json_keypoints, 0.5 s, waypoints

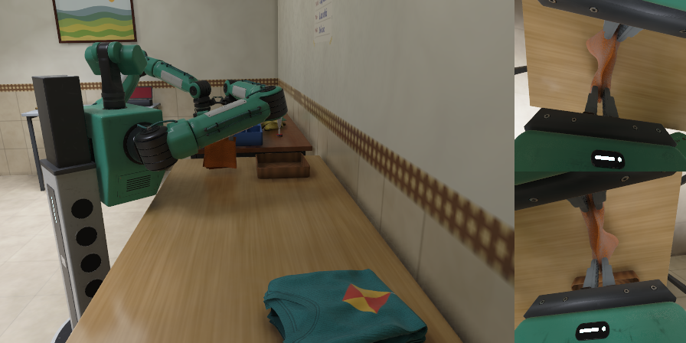R 546 11 156, -8 6 -99, 60 80 1, 8. L 467 75 155, 8 -6 -100, -59 -80 0, 10. Base. Camera -428 -1305 497, 62 73 -29, 76 -65 -2
{"right": {"points": [555.0, 3.3, 275.4, 537.3, -0.1, 156.0, 554.0, 22.3, 156.1]}, "left": {"points": [457.4, 81.8, 274.8, 458.2, 63.0, 155.4, 475.9, 87.0, 155.5]}, "base": [0.0, 0.0, 0.000]}

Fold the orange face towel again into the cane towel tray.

{"right": {"points": [577.4, -9.8, 313.4, 560.8, -12.0, 194.0, 575.3, 7.5, 194.1]}, "left": {"points": [480.3, 68.1, 312.4, 482.5, 51.2, 193.0, 497.4, 71.3, 193.0]}, "base": [-0.1, 0.0, 0.000]}
